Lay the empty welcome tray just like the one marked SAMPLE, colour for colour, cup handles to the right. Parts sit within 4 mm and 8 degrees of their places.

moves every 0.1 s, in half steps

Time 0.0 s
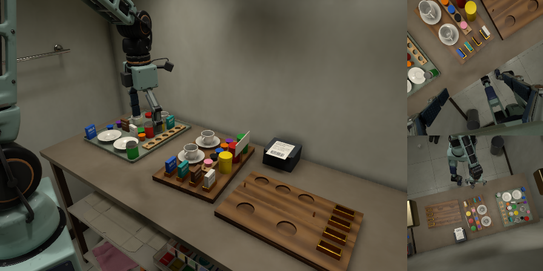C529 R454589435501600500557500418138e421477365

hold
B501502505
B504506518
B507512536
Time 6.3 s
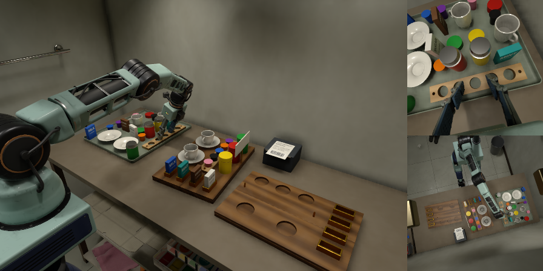C529 R452652535467591525560500580061e450556439

hold
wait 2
R500490500
R500476500
R500452500
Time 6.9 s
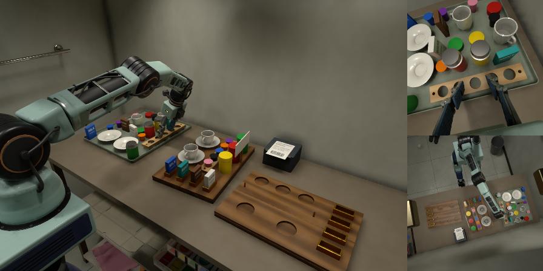C529 R452649535467591525560500580061e450554439

R500432497
R502410494
R506400489500502500500
R517398480500508500500
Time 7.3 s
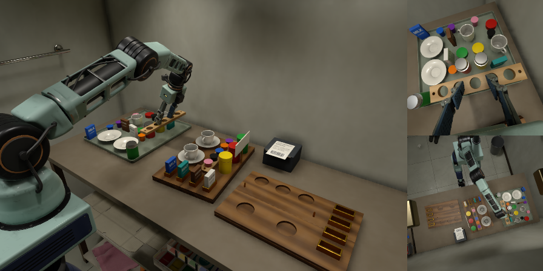C529 R453632534467591526561499580061e451541436

R527406470500512500500
R538414457499516502500
R547430443499520502500
R557446433499524502500
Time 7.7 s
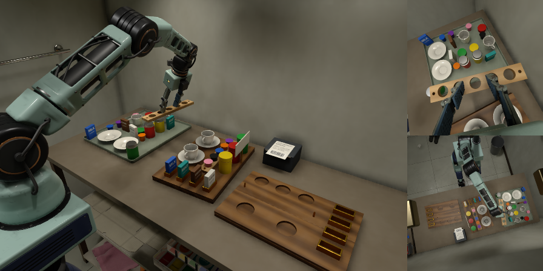C529 R462612523471591531572499570061e454522425

R564462428499528502500
R569478425500530500500
R569490422500530500500
R569496422497530500500
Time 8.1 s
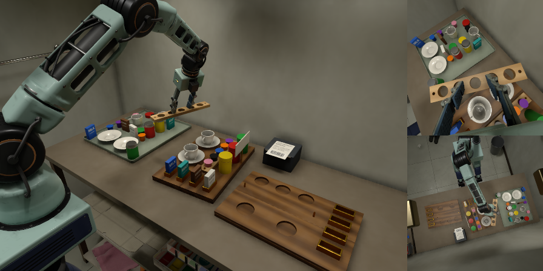C529 R477608507479590537586499552061e457509409

R571498424497530500500
R572500422498530499500
R570500421500530500500
R569500422499530502500
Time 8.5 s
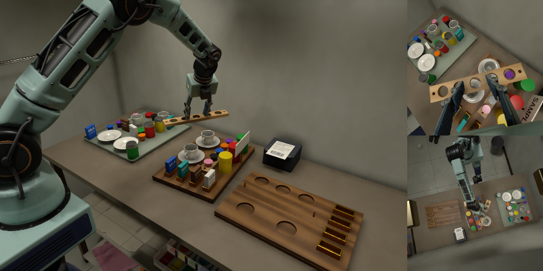C529 R492607489488590541595499531061e458502398

R568500424499530502500
R571498424498532499500
R570498421498532499500
R569500422500530500500
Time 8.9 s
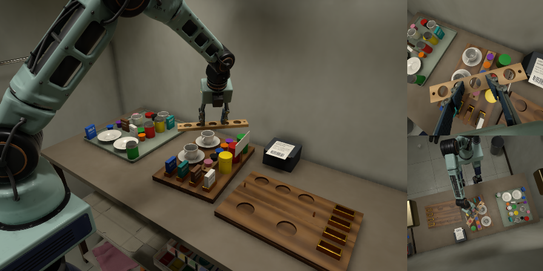C529 R507607472497591542600499507061e458497388

R571500424500530500500
R569500422500530500500
R569500422500530500500
R572498422500532500500
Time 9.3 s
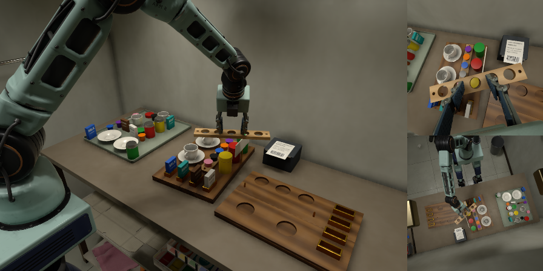C529 R523607455507590542599500484061e459495381

R571498424498532499500
R569502422498530499500
R569506422500530500500
R571516424500530500500
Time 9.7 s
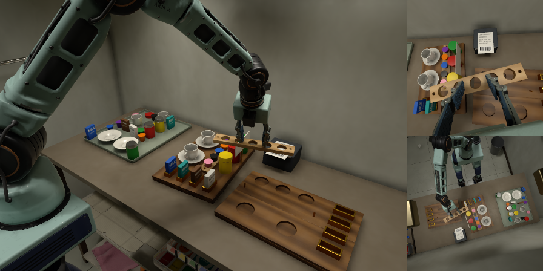C529 R538608438516591539592500462061e461496376

R568528427500530500500
R560546433500528500500
R555560439500524497500
R544576453500520497500
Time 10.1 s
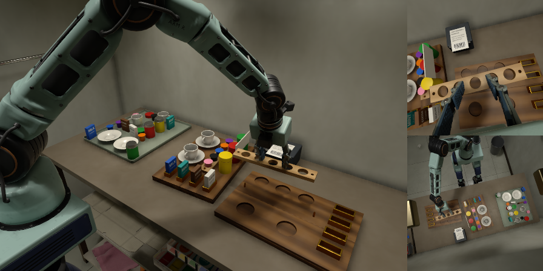C529 R551619424524590535583499445061e467501373

R532586464500514500500
R521586478500510500500
R511576486
R504556495
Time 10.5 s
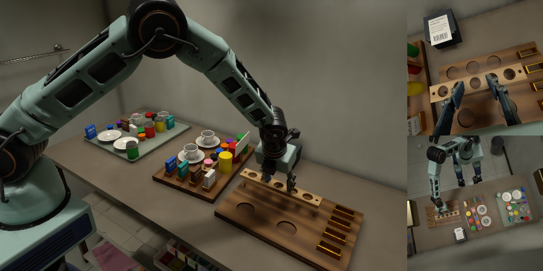C529 R554637419526590534580500440061e476512371

R501534498
R499514502
R499504502
hold
hold
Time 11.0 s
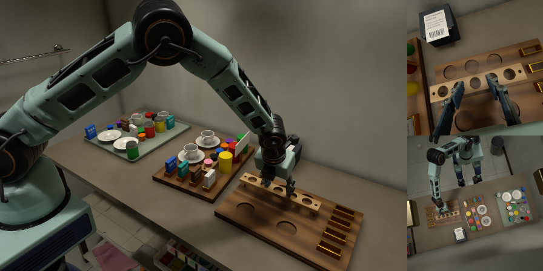C529 R555640419526590534580499440061e478514371

hold
R498506496
R499516494
R499528494
R501534498
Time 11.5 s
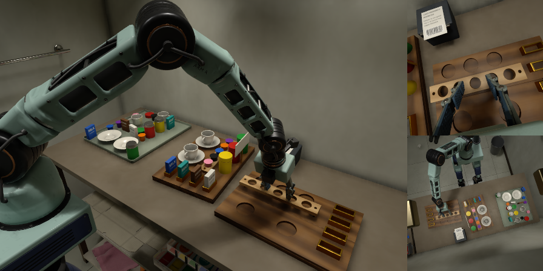C529 R554643418526590534580499440061e479516370

R500528500
R501516498
R501504498
hold
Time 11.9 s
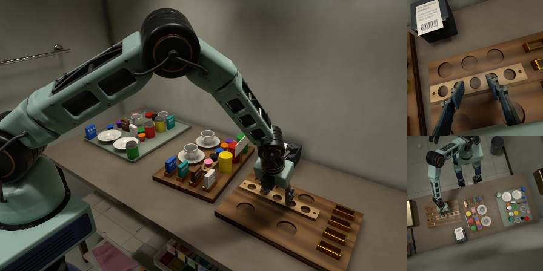C529 R554647418526590534580500440061e481519370

hold
R500500500498502499518
hold
hold
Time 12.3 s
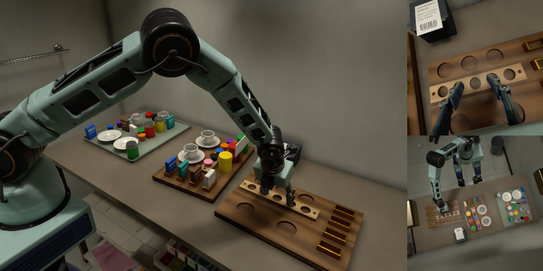C529 R554647418527590533579499439074e481519370

hold
R500498500
R500494500
R499484502
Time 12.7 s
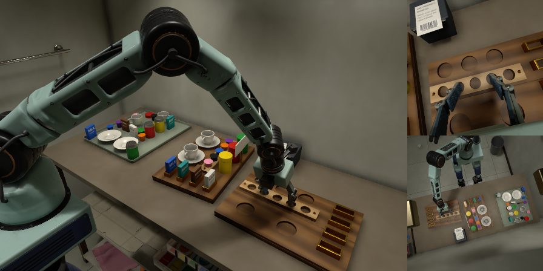C529 R554647418527590533579499439079e481519370

R495470503499498502500
R483454512
R464440525497494503500
R441442537495492503540
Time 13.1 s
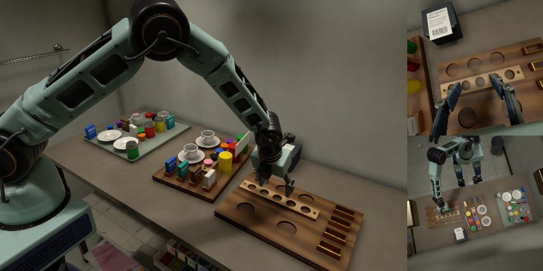C529 R550637421525591533581499441079e476511373

R425456547495490503540
R416472555493488505540
R413482558493488505535
R411490561493488505500
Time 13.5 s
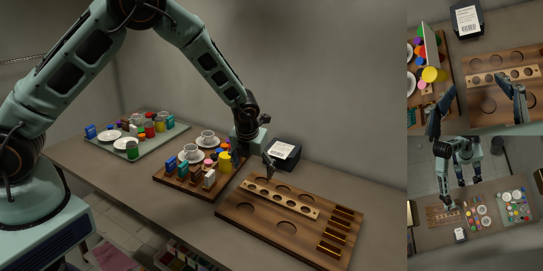C529 R533630433520593531585499448111e465501381

R410496558493488505500
R412500557493488505500
R409502560493486505500
R409502560492486504500
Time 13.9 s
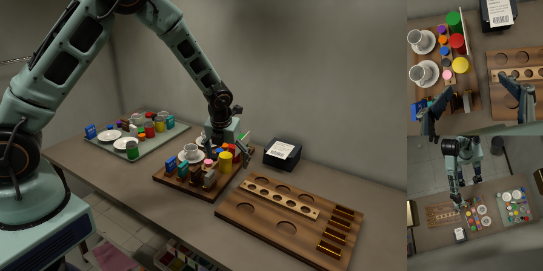C529 R514629446515595528590499456120e457497390

R410500558492488504500
R410500558493488505500
R410500558493488505500
R409502560492488504500
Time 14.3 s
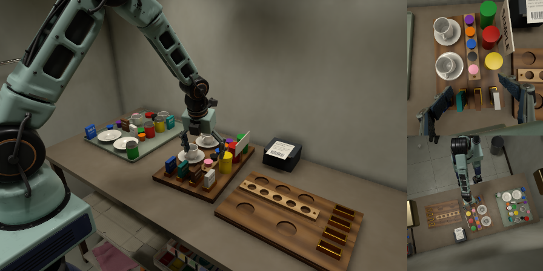C529 R494629459510597524594499465120e447495401

R410500558493488502500
R412500557493488502500
R410500558492486504500e449504546
R411500561492486504500
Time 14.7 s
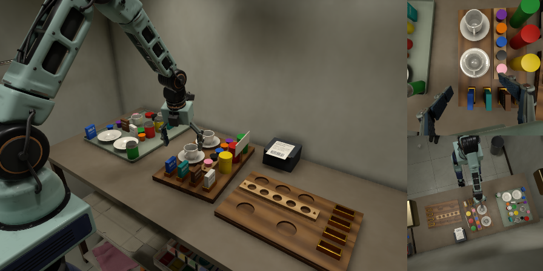C529 R475630472506598519596499473120e436495411

R411500561493488502500
R412502557493488502500
R409500560493488502500
R412500560493488502500
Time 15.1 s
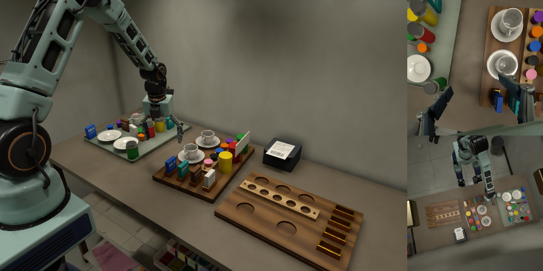C529 R455630485503599513598499483120e426497419

R413500558493488502500
R413500558493488502500
R410502558494486501500
R410506558494486501500
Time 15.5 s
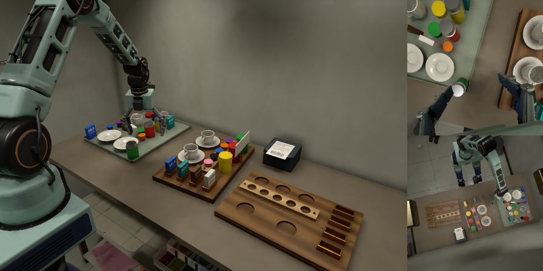C529 R435630498501600508600499492120e417502428

R413510558492488501500
R416522558492488501500
R416536558494488501500
R429548545496490502500
